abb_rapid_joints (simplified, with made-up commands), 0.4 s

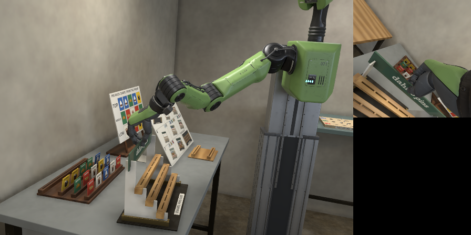R joints 37 49 63 -102 56, 445 -643 224, -23 3 -97, -4 -100 -2, 0, tips 16 41 124, 21 54 125, 5 54 124, -13 58 122. Torso joints 777. Base. Camera 1413 -461 552, -97 -7 -23, -8 99 7
MoveAbsJ [36.7,48.9,62.8,-102.5,56.0], v10, fine, tool0;
g_MoveTo 0.0;
Set_thumb [15.7,40.9,124.0];
Set_index [21.4,53.9,124.5];
Set_middle [4.8,54.0,124.4];
Set_ring [-12.8,57.8,121.5];
Set_torso [776.9];
Set_base [0.0,0.0,0.0];

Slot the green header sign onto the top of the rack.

MoveAbsJ [36.4,48.9,63.1,-102.7,56.1], v10, fine, tool0;
g_MoveTo 4.5;
Set_thumb [15.7,23.8,124.0];
Set_index [21.4,61.9,124.5];
Set_middle [5.8,62.0,123.4];
Set_ring [-12.8,66.8,121.6];
